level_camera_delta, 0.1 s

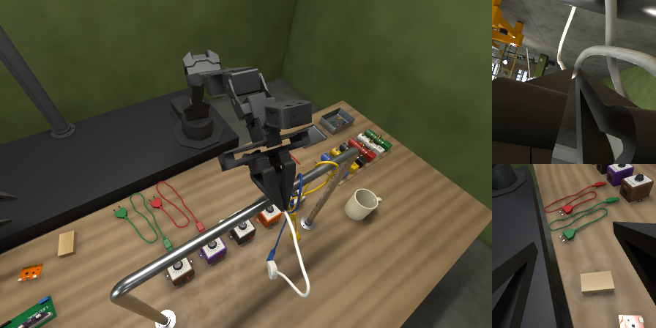R -528 566 266, 84 43 33, 40 -9 -91, 66. L 85 334 184, 35 54 -77, 89 6 45, 4. Camera 782, 6 79 61, 100 -8 0

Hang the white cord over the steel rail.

R500500500 L500500500500500500542
